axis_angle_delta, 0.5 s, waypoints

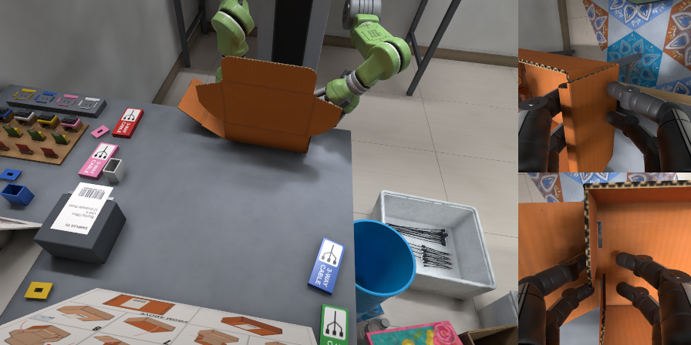R 514 -110 37, 4 0 -100, 5 100 0, 25, tips 18 -21 147, 18 19 146, -18 21 146, -18 -20 146. L 491 114 32, -3 -54 -84, 4 84 -54, 10, tips 18 10 144, 18 -16 144, -18 -16 145, -18 10 144. Base. Camera 1183 46 634, -61 -7 -79, -16 99 3

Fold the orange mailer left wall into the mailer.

right position: 0.9 4.0 7.1; rotation: 0.95 -0.29 0.07 7.3; gripper: 1.3; thumb: 0.0 0.8 0.0; index: 0.0 -0.6 0.0; middle: 0.0 -0.6 0.0; ring: 0.0 0.7 0.0
left position: -0.1 0.0 0.0; rotation: 0.24 -0.93 -0.27 0.3; gripper: 0.0; thumb: 0.0 -0.3 -0.1; index: 0.0 0.4 -0.2; middle: 0.0 0.4 -0.2; ring: 0.0 -0.6 -0.3
base: 0.0 0.0 0.0
